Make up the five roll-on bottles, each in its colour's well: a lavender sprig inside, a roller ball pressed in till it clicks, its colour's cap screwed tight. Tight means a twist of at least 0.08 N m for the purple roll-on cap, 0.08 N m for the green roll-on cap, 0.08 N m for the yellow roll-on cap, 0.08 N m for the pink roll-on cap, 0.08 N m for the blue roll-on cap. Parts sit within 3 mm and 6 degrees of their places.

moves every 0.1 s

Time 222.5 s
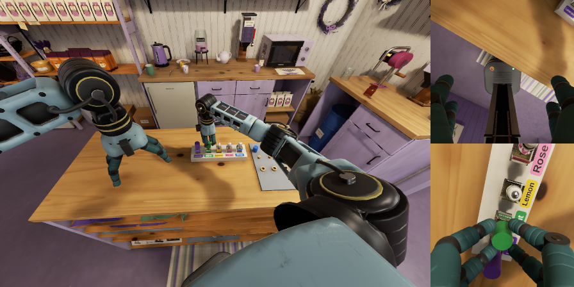C547 R492634377500600500540500408013t519485631i519515631m481515631r481485631e552584330 L451582306500600500584500554112t519566631i519434631m481434631r481566631e402538251 E467547

R500502502500423500500e502495502
R501502502500423500500
R500502502500423500500
R500502502500422500500
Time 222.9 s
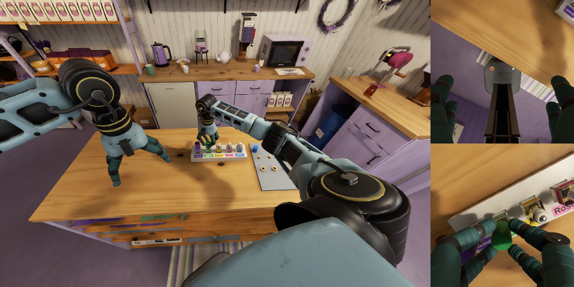C547 R492634377500600500595500468013t519485631i519515631m481515631r481485631e553582331 L451582306500600500584500554112t519566631i519434631m481434631r481566631e402538251 E467547

R500502502500422500500
R501502502500423500500
R501501502500423500500
R500502501500423500500
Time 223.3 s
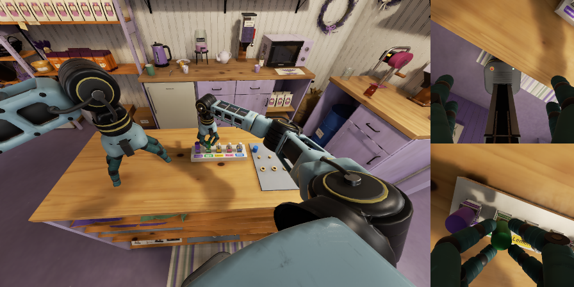C547 R492634377500600500587500549013t519485631i519515631m481515631r481485631e554579332 L451582306500600500584500554112t519566631i519434631m481434631r481566631e402538251 E467547

R500502502500423500500
R500502502500423500500
R500502502500423500500
R500502502500422500500
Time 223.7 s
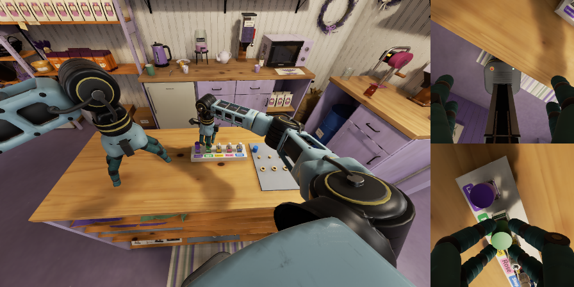C547 R492634377500600500523500597013t519485631i519515631m481515631r481485631e554577333 L451582306500600500584500554112t519566631i519434631m481434631r481566631e402538251 E467547

R500502502499422500500t500504501i500494500m500495500r500505500
R501502502500422499500
R500501502500435500500t500505500i500494500m500495500r500505500
R500502501500457500500t500506500i500494500m500495500r500505500
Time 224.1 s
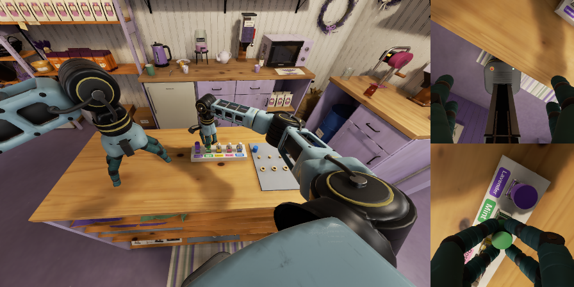C547 R492634377500600500445500583004t519489632i519510632m481511631r481490631e554575333 L451582306500600500584500554112t519566631i519434631m481434631r481566631e402538251 E467547

R500502501t500506500i500494500m500495500r500505500
Rt500505500i500499500m500495500r500505500
Rt500505497i500491496m500493497r500508497
Rt500509496i500485493m500487494r500514494
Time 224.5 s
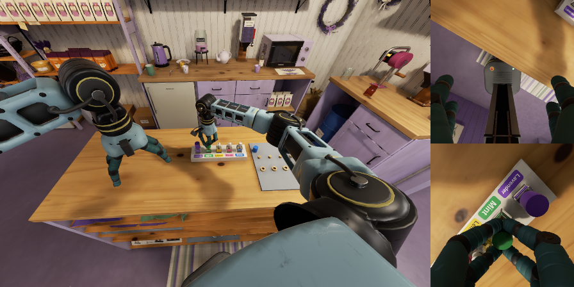C547 R492634377500600500430500571000t519494632i519508632m481507632r481493632e554575334 L451582306500600500584500554112t519566631i519434631m481434631r481566631e402538251 E467547

Rt500510495i500483492m500485492r500516492
R500502502500513500500m500485493
R500503502500534500500i500484492
R500503502500555500500m500488494e499507498
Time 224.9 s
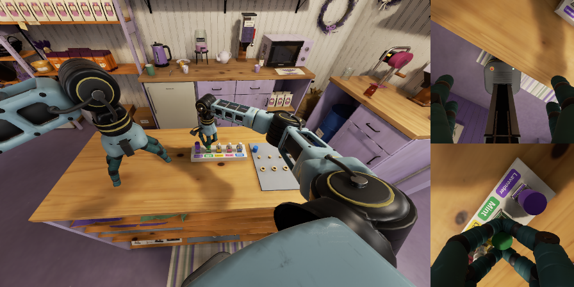C547 R492634377500600500439500579000t519495631i519506631m481504630r481497630e554575333 L451582306500600500584500554112t519566631i519434631m481434631r481566631e402538251 E467547

R501503502499568500500
R501503502499574500500t499511495i500482491m500486493r500514493
R500503502500576500500t499512494i500480490m500484491r500516491
R500503502500577500500t500514493i500479488m500483490r500517490
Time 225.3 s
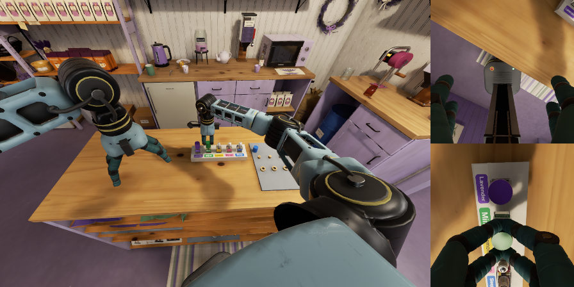C547 R492634377500600500499500600000t519495631i519506631m481504630r481497630e554577333 L451582306500600500584500554112t519566631i519434631m481434631r481566631e402538251 E467547

R500503502500577500500
R500503502500577500500
R500503502500577500500
R500503502500577500500
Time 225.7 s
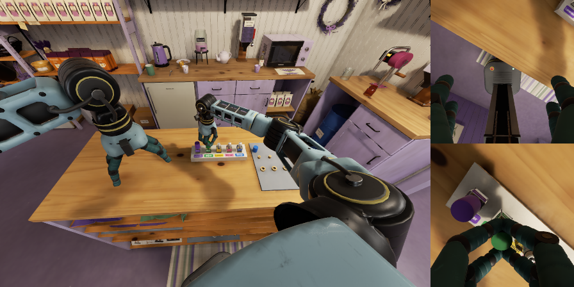C547 R492634377500600500580500561000t519495631i519505631m481504630r481497630e553579332 L451582306500600500584500554112t519566631i519434631m481434631r481566631e402538251 E467547

R500503501500577500500
R500503502500577500500
R500503502500577500500e498510495
R500503502500577500500
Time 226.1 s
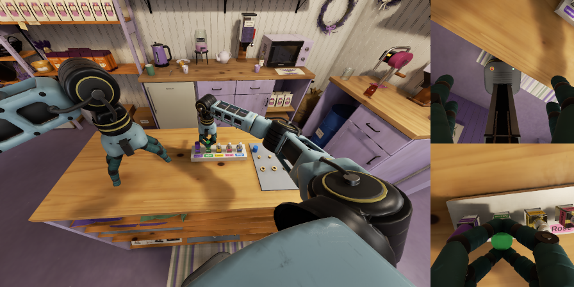C547 R492634377500600500598500482000t519495631i519505631m481504630r481497630e553581332 L451582306500600500584500554112t519566631i519434631m481434631r481566631e402538251 E467547

R501503502500577500500
R501503502499576500500
R500503502500576500500
R500503502500577500500
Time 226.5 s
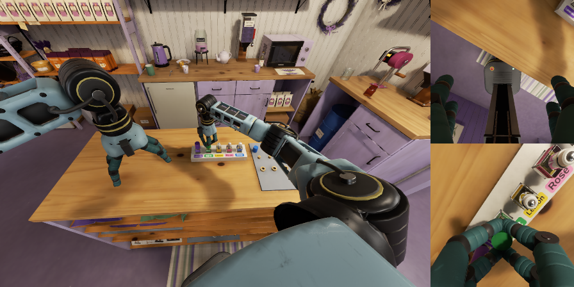C547 R492635377500600500554500416000t519495631i519505631m481504630r481497630e552584330 L451582306500600500584500554112t519566631i519434631m481434631r481566631e402538251 E467547

R500503502500577500500
R501503502500577500500
R500503502500577500500
R500503502499577500500e494511494
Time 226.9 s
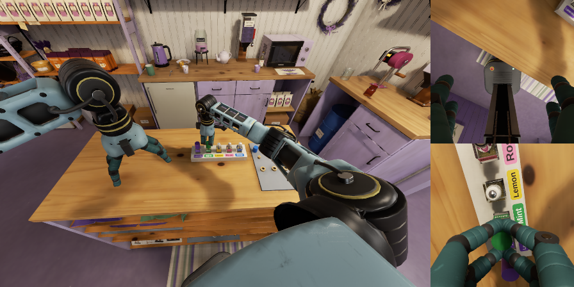C547 R492635377500600501474501403000t519495631i519505631m481504630r481497630e551586329 L451582306500600500584500554112t519566631i519434631m481434631r481566631e402538251 E467547

R501503502499577500500
R500503502500577501500
R501503502500576500500
R500503502500576500500
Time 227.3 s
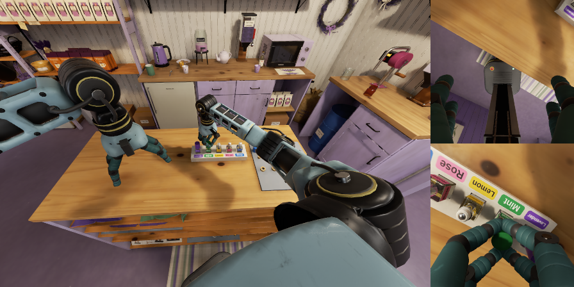C547 R492635377500600500411500454000t519495631i519505631m481504630r481497630e549589327 L451582306500600500584500554112t519566631i519434631m481434631r481566631e402538251 E467547

R500504502500576500500
R500505502500566500500t499511494i500482490m500485492r500515491
R500506502500547500500t499503497i500492495m500495496r500505496
R501507502500527500500t500494500i500504499m500506500r500493500
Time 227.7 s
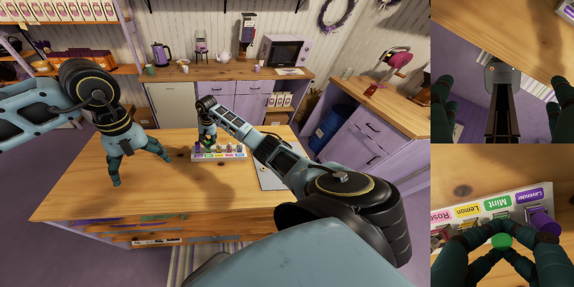C547 R492635377500600500403500524000t519494631i519505631m481504630r481497630e547592326 L451582306500600500584500554112t519566631i519434631m481434631r481566631e402538251 E467547

Rt500491500i500509500m500510501r500489501
Rt500493501m500511502r500488502
Ri500509501m500509502r500490502
Rm500504501r500496501
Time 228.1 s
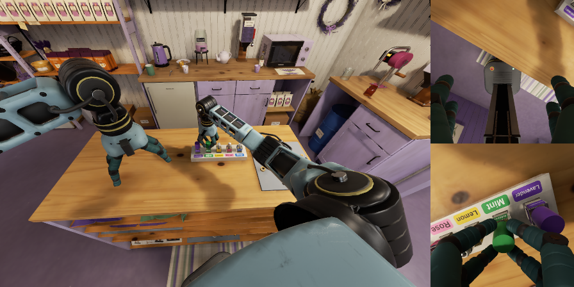C547 R492636377500600500406500534011t519486631i519514631m481514631r481486631e547593325 L451582306500600500584500554112t519566631i519434631m481434631r481566631e402538251 E467547

Ri500501500m500501500r500499500
Rm500499500r500501500
hold
R500501502499499500500t500494500i500505500m500505500r500495500
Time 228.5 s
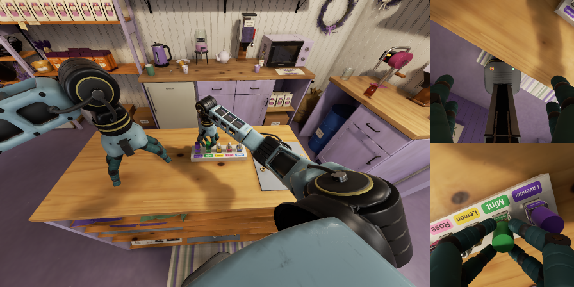C547 R492636377500600500406500534013t519486631i519515631m481515631r481485631e547593325 L451582306500600500584500554112t519566631i519434631m481434631r481566631e402538251 E467547

R500496502499493500500t500490500i500509500m500509500r500491500e498500500
R499491502500483500500m500509500r500491500
R499491502500465500500
R500494502500449500500
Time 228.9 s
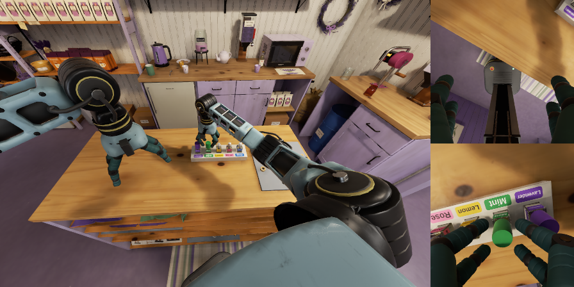C547 R492633377500600500401500513031t519476631i519523631m481524631r481476631e547592326 L451582306500600500584500554112t519566631i519434631m481434631r481566631e402538251 E467547

R500499502500437500500
R501501502500432500500
R500502501500430500500
R501502502500429500500
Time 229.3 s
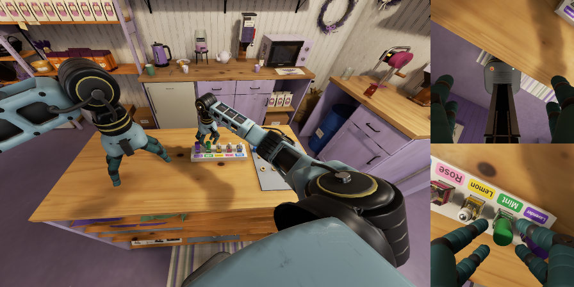C547 R492633377500600501417501444032t519476631i519524631m481524631r481476631e549589328 L451582306500600500584500554112t519566631i519434631m481434631r481566631e402538251 E467547

R500502502499429500500
R501502502499429500500
R500502502500429500500
R500502501500429500500e504494503
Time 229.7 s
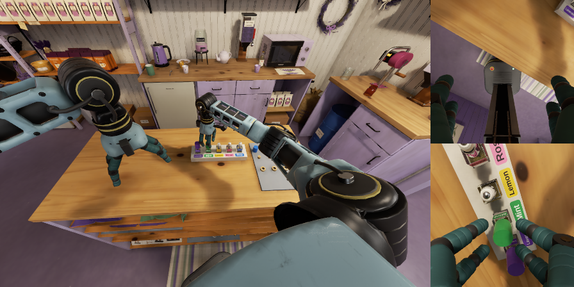C547 R492633377500600500479500402032t519476631i519524631m481524631r481476631e551585329 L451582306500600500584500554112t519566631i519434631m481434631r481566631e402538251 E467547

R500502502500429500500
R500502502500429500500
R500502502500429500500
R500502502500429500500
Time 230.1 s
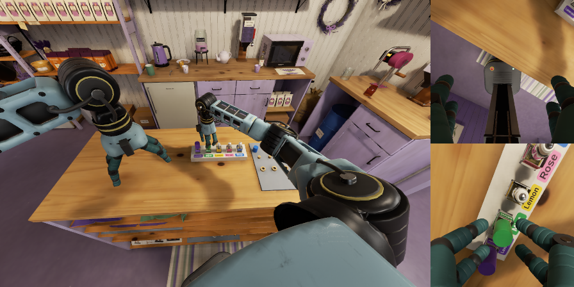C547 R492633377500600500553500415032t519476631i519524631m481524631r481476631e552583330 L451582306500600500584500554112t519566631i519434631m481434631r481566631e402538251 E467547

R500502502500429500500
R501502501500429500500
R500501501500429500500
R501502502500429500500
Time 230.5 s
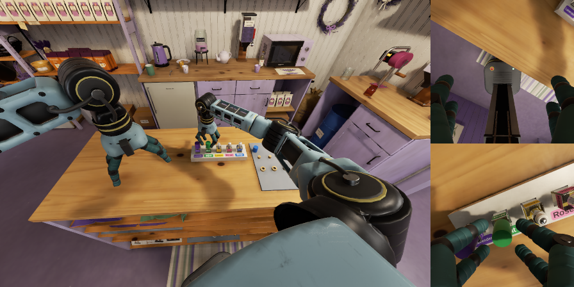C547 R492633377500600500597500476032t519476631i519524631m481524631r481476631e553581331 L451582306500600500584500554112t519566631i519434631m481434631r481566631e402538251 E467547

R500502502500429500500
R501502502500429500500
R500502501500429500500
R500501502500429500500
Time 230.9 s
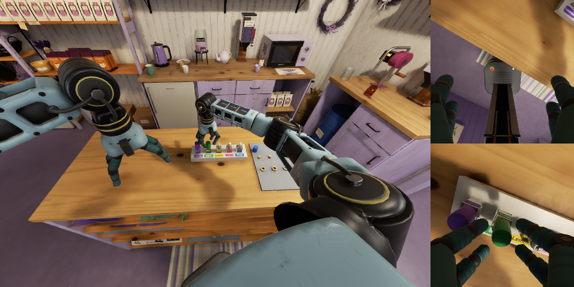C547 R492633377500600500587500550032t519476631i519524631m481524631r481476631e554579332 L451582306500600500584500554112t519566631i519434631m481434631r481566631e402538251 E467547

R500502502499429500500
R501502502499431500500
R506503502500442500500
R511504501500456500500e511500499
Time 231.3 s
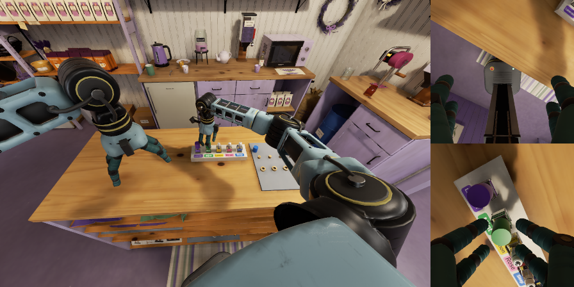C547 R493633377500600500534500594032t519476631i519524631m481524631r481476631e554577333 L451582306500600500584500554112t519566631i519434631m481434631r481566631e402538251 E467547

R514506500500470500500
R513507500499480500500
R509507501499488500500
R505505501
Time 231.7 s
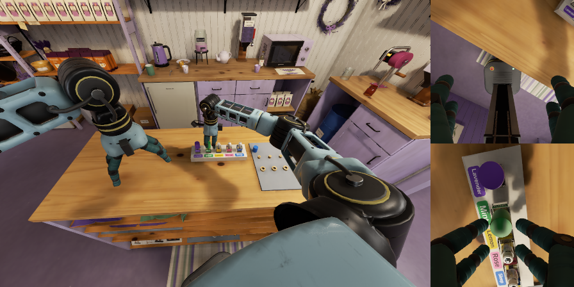C547 R496634376500600500513500599032t519476631i519524631m481524631r481476631e558577332 L451582306500600500584500554112t519566631i519434631m481434631r481566631e402538251 E467547

hold
Rt500505500i500495500m500494500r500506500
R500502502500500500500
R500502502t500505500i500495500m500494500
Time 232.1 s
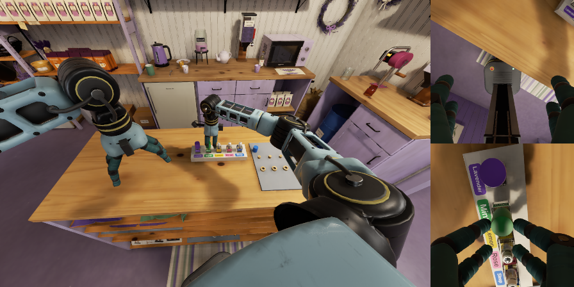C547 R497634376500600500511500599024t519480631i519520631m481520631r481480631e558577332 L451582306500600500584500554112t519566631i519434631m481434631r481566631e402538251 E467547

Rt500506500i500495500m500494500r500506500
Rt500501500i500499500m500494500r500506500
Rm500494500r500506500
Ri500500499m500494499r500506499
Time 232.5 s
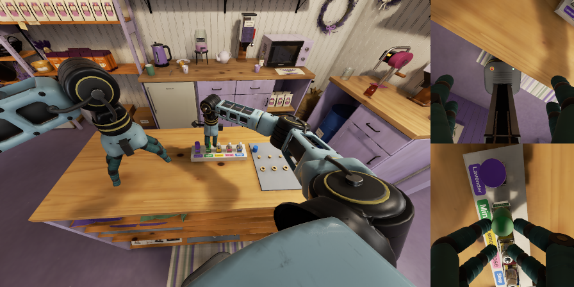C547 R497634376500600500511500599024t519481632i519520632m481513631r481487631e558577332 L451582306500600500584500554112t519566631i519434631m481434631r481566631e402538251 E467547

Rm500494500r500506500
Rm500495500r500505500
Rm500495500r500505500
Rm500495500r500505500
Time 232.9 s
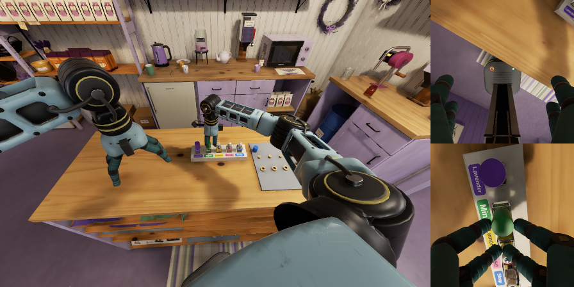C547 R497634376500600500511500599024t519481632i519521631m481507631r481492631e558577332 L451582306500600500584500554112t519566631i519434631m481434631r481566631e402538251 E467547

Rt500506498i500493498m500494497r500506497
Rt500514494i500481493m500483490r500517490
Rt500521491i500470486m500474482r500526482
Rt500521490i500469484m500473481r500527481
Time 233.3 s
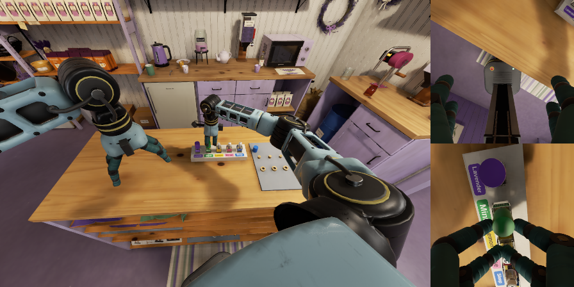C547 R497634376500600500511500599019t519484630i519519631m481505630r481495630e558577332 L451582306500600500584500554112t519566631i519434631m481434631r481566631e402538251 E467547

Rt500520491i500469484r500526482
hold
Rt500519492
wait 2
R500502500500508500500
R500502499500516500500
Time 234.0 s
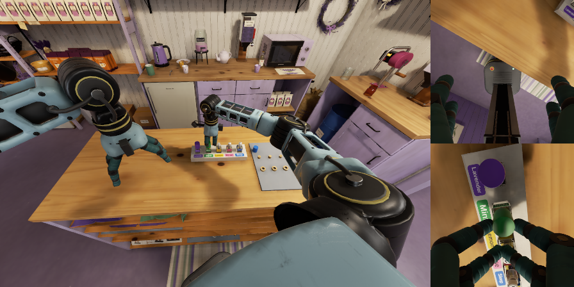C547 R497634376500600500514500599019t519484630i519519631m481505630r481495630e558577332 L451582306500600500584500554112t519566631i519434631m481434631r481566631e402538251 E467547

R500502498500522500500
R499502498500525500500
R499502498500526500500
R498502498500526500500
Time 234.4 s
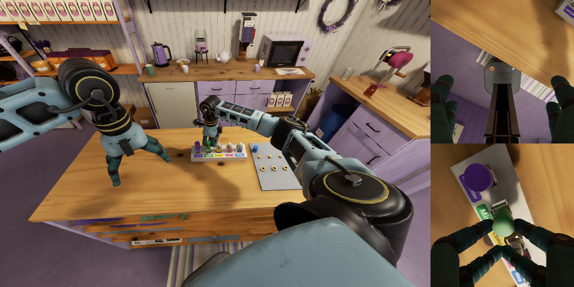C547 R496635375500600500540500592019t519484630i519519631m481505630r481495630e559578332 L451582306500600500584500554112t519566631i519434631m481434631r481566631e402538251 E467547

R498502498500526501500
R498502498500526501500
R498502498500526500500
R498502498499526500500
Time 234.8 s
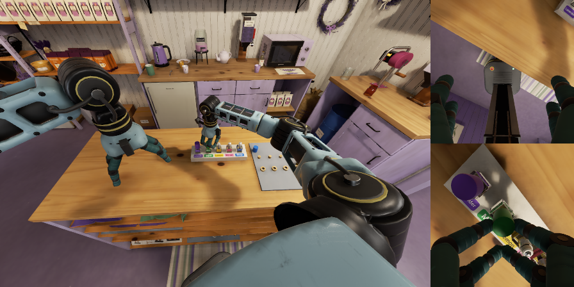C547 R496635374500600500564500577019t519484630i519519631m481505630r481495630e559579332 L451582306500600500584500554112t519566631i519434631m481434631r481566631e402538251 E467547

R497502499499526500500
R497502499500526500500
R497502500500526500500
R497502500500526500500
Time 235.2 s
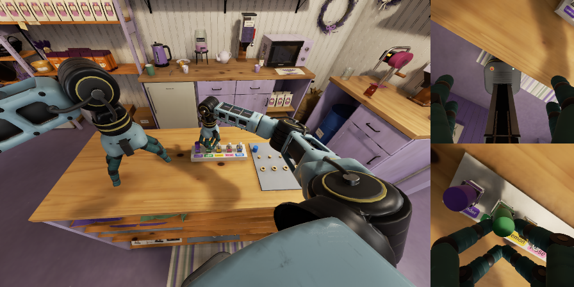C547 R495635373500600500583500556019t519484630i519519631m481505630r481495630e558579331 L451582306500600500584500554112t519566631i519434631m481434631r481566631e402538251 E467547

R496502500500526500500
R496502500500526500500
R496503500500526500500
R496503500500526500500
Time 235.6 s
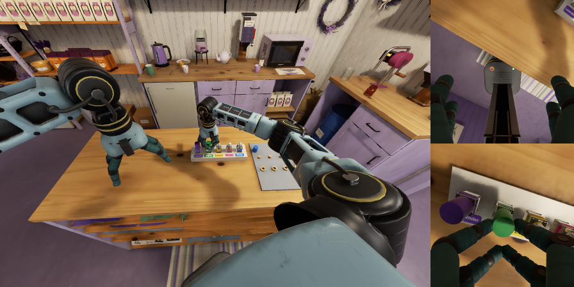C547 R494635373500600500594500534019t518484630i519519631m481505630r481495630e557580331 L451582306500600500584500554112t519566631i519434631m481434631r481566631e402538251 E467547

R496503500500526500500
R497503501500525500500
R498502502500519501500
hold
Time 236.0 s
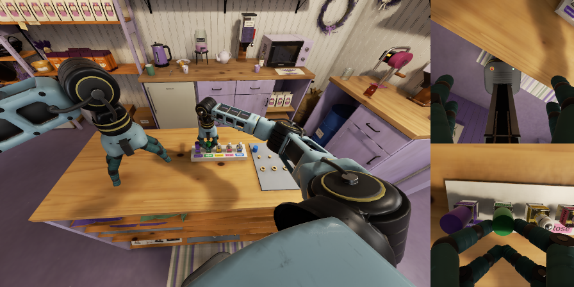C547 R492635372500600500600500507019t518484630i519519630m481505630r481495630e556581331 L451582306500600500584500554112t519566631i519434631m481434631r481566631e402538252 E467547

R500502503
R500502503499502500500
hold
hold
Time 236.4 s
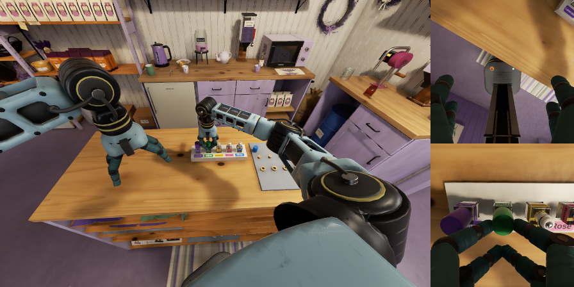C547 R492635372500600500600500505019t518484630i519519630m481505630r481495630e556581331 L451582306500600500584500554112t519566631i519434631m481434631r481566631e402538252 E467547

Ri499469483
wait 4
Rt501510497i499483494m500486493r500514493
R500503503t500499500i500499500m500501500r500501500
Rt500498500i500502500m500502500r500498500
Rt500496500i500504500m500504500r500496500
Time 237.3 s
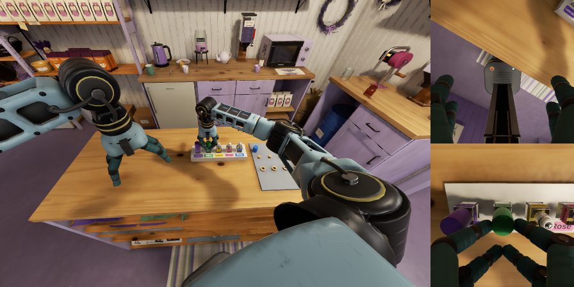C547 R492635372500600500600500505023t518481630i519521631m481508631r481493630e556581331 L451582306500600500584500554112t519566631i519434631m481434631r481566631e402538251 E467547

R500503502t500494500i500507500m500511500r500488500
Rt501493500i500507500m500514500r500486500
Rt501496500i500502500
Rt501501500i500497500m500507500r500493500
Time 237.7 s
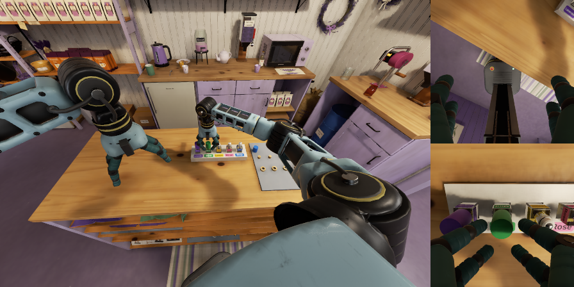C547 R492635372500600500600500505035t518475631i519526631m481520631r481480630e556581331 L451582306500600500584500554112t519566631i519434631m481434631r481566631e402538251 E467547

hold
hold
R500502505
R500502509
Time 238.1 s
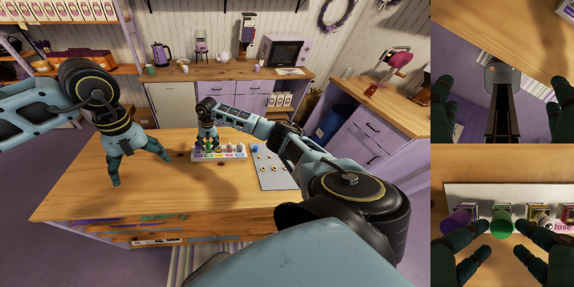C547 R492635373500600500600500505029t519477631i519523631m481522631r481478630e556581331 L451582306500600500584500554112t519566631i519434631m481434631r481566631e402538251 E467547

R500500513
R500496515
R500495513
hold
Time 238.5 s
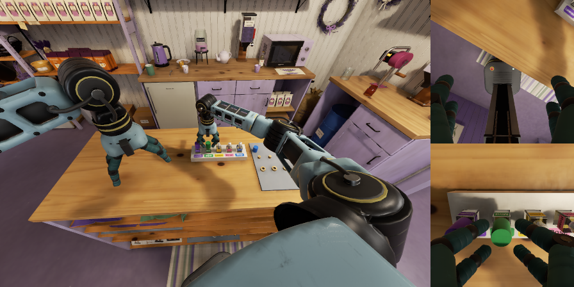C547 R492633376500600500600500505029t519477631i519523631m481522631r481478630e554580332 L451582306500600500584500554112t519566631i519434631m481434631r481566631e402538251 E467547

R500499505
R500501503
hold
hold
R504493501500497500500t500497500i500503500m500504500r500496500
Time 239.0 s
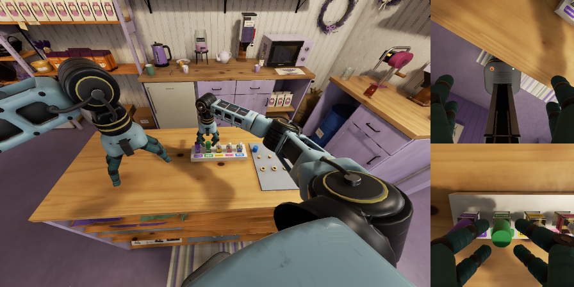C547 R492633377500600500600500505029t519477631i519523631m481522631r481478631e553580332 L451582306500600500584500554112t519566631i519434631m481434631r481566631e402538251 E467547

R510483500500495500500
R527476498500493500500
R544475496500493500500
R560481493500492500500
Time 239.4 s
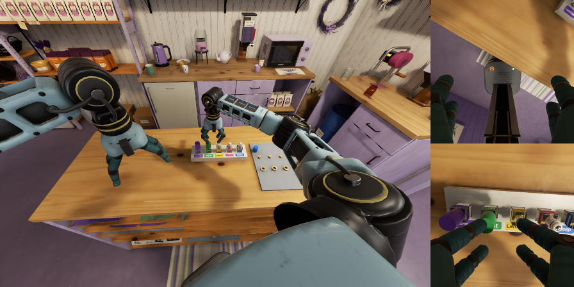C547 R501626376500600501599500512035t519474631i519525631m481526631r481474631e561577332 L451582306500600500584500554112t519566631i519434631m481434631r481566631e402538251 E467547

R569488492500492500500
R573496491499492500500
R575501490499492499500
R575505490499492499500
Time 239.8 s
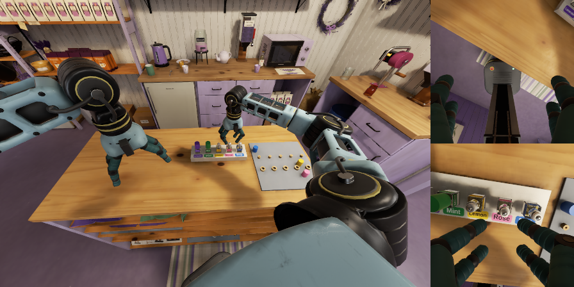C547 R523624372499600501598500520035t519474631i519526631m481526631r481474631e580573326 L451582306500600500584500554112t519566631i519434631m481434631r481566631e402538251 E467547

R575507490499492499500
R575509490499492499500
R575510490499492500500
R574512490499492500500
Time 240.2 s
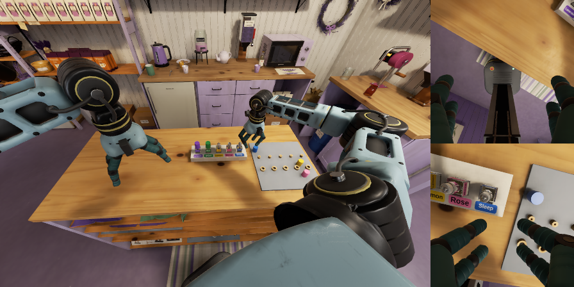C547 R546626369500600501596500529035t519474631i519526631m481526631r481474631e596563316 L451582306500600500584500554112t519566631i519434631m481434631r481566631e402538251 E467547

R574513490499492500500
R573514491499492499500
R573515491500492499500
R573516491500492499500
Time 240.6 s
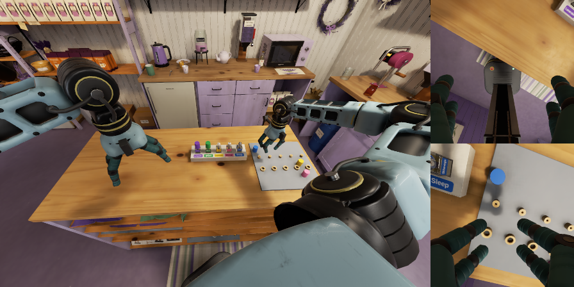C547 R569630365500600500593500537035t519474631i519526631m481526631r481474631e605550307 L451582306500600500584500554112t519566631i519434631m481434631r481566631e402538251 E467547

R573518491500492500500
R574519491500492500500
R573520491500492500500
R572521491500492499500
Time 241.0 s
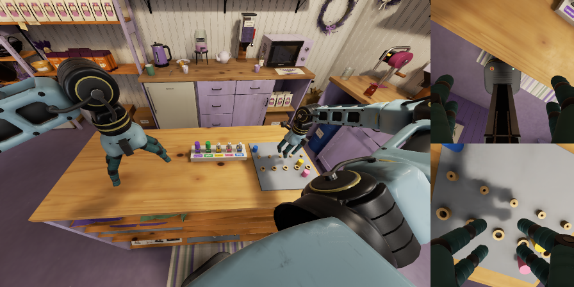C547 R591635362499600500589501545035t519474631i519526631m481526631r481474631e607542301 L451582306500600500584500554112t519566631i519434631m481434631r481566631e402538251 E467547

R568522492500492499500
R557521494500492499500
R543519496500492499500
R527514498
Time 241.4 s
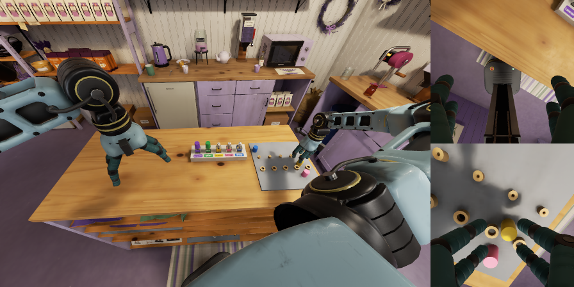C547 R608641360499600500585500553035t519474631i519526631m481526631r481474631e608542300 L451582306500600500584500554112t519566631i519434631m481434631r481566631e401538251 E467547

hold
hold
hold
hold
R501508502t500505500i500495500m500495500r500505500
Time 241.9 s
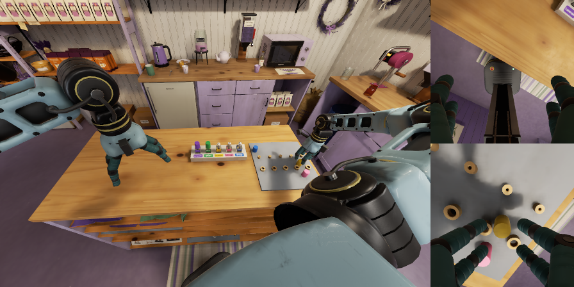C547 R610642359500600500584500554035t519474631i519526631m481526631r481474631e608543300 L451582306500600500584500554112t519566631i519434631m481434631r481566631e401538251 E467547

R501514502t500511500i500489500m500489500r500511500
R501518501t500511500i500489500m500489500r500511500
R501519501t500504500i500496500m500496500r500504500
R501516501t500504500i500496500m500496500r500504500
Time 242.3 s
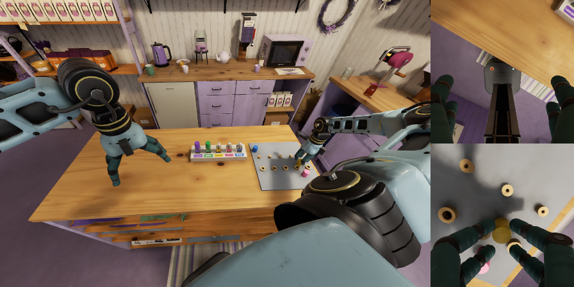C547 R611646359500600500584500554015t519485631i519516631m481517631r481484631e608545301 L451582306500600500584500554112t519566631i519434631m481434631r481566631e401538251 E467547

R501513502t500504500i500496500m500496500r500504500
R500509502
Rt500504500i500496500m500496500r500504500
Rt500504500i500496500m500496500r500504500
